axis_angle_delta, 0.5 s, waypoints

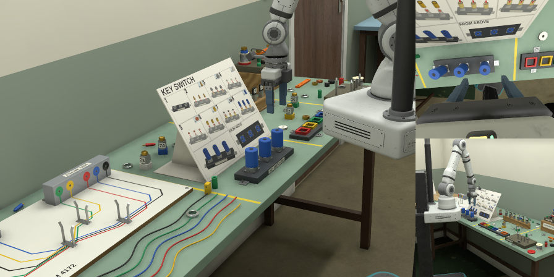R 310 235 168, 0 0 -100, 42 -91 0, 76. Base. Camera -952 1277 683, 79 -50 -35, -55 -83 -6

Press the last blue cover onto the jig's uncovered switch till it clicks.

position: 0.0 0.0 0.3; rotation: -0.62 0.75 -0.23 0.2; gripper: 8.0
